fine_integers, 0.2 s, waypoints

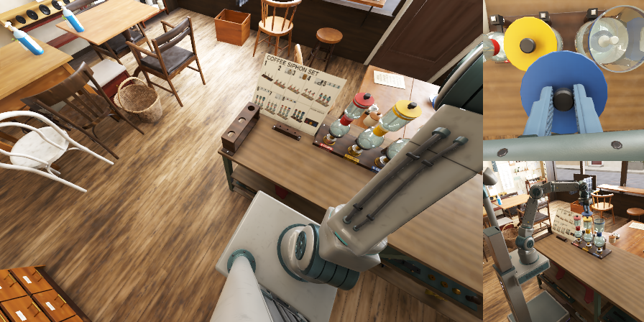R 594 -155 1193, 19 0 -98, 3 -100 1, 21. Base. Camera -22 183 1521, 39 23 -89, 52 -86 0
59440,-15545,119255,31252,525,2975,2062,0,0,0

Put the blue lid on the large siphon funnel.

62219,-19925,120644,31157,263,3034,83,-3,2,-1
